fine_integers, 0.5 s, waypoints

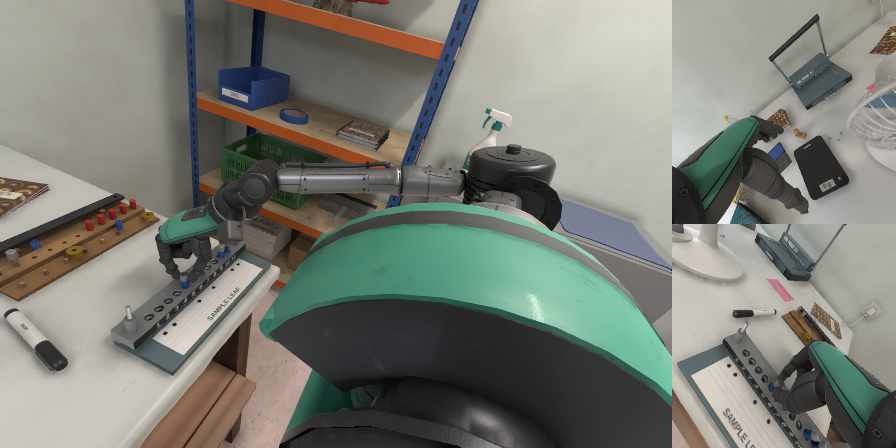R 417 -402 813, 3 2 -100, 94 35 4, 4, tips 16 33 124, 16 59 126, 7 45 64, -10 43 57, -22 42 52. L 516 242 1132, 0 0 -100, -100 0 0, 96, tips 15 12 123, 21 -106 124, 4 -106 125, -13 -107 122, -28 -104 102. Base. Head -72 30. Camera 128 -86 1226, 15 -82 -55, -93 -31 22
41651,-40204,81344,17878,25677,608,356,1565,3319,12425,1565,5865,12636,663,4486,6400,-993,4295,5679,-2185,4176,5175,51561,24170,113214,-22198,22197,-34,9600,1511,1202,12308,2106,-10567,12423,400,-10621,12530,-1251,-10690,12154,-2812,-10439,10221,0,0,0,-12554,5243

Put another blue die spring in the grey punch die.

41681,-40207,81752,17931,25639,600,1528,1578,2519,12425,1465,6838,12520,664,4287,6801,-994,4095,6079,-2185,4076,5375,51572,24175,113207,-22200,22197,-33,9600,1511,1202,12308,2106,-10567,12423,400,-10621,12530,-1251,-10690,12154,-2812,-10439,10221,-3,-1,1,-12543,5240
